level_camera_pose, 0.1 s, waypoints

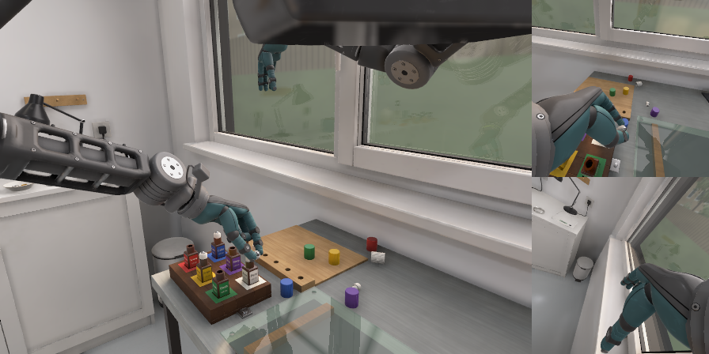R 5 11 1035, 0 100 0, -27 0 96, 96, tips 15 -12 123, 21 106 124, 4 106 125, -13 107 122. L -32 309 590, 50 80 -32, -45 -8 -89, 3, tips 15 -33 124, 16 -59 125, 6 -44 66, -10 -41 58. Camera 432, -1 27 96, 100 3 0
R501503509500600500473500596096t500500500i500500500m500500500r500500500 L492577398550580468455492411003t500500500i500500500m500500500r500500500

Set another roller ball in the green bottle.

L484574398582555481486487402000t501488496i502511496m500500498
